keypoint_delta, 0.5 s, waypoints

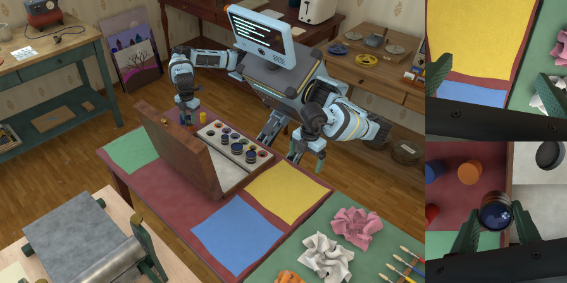R -154 1015 1280, -1 100 -1, 82 0 -57, 41. L 299 923 897, -1 100 0, 65 0 -76, 110. Base. Camera 1126, -3 67 74, 100 4 0

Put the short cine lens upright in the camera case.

R591512481505500493499499508 L500500500 B500500500
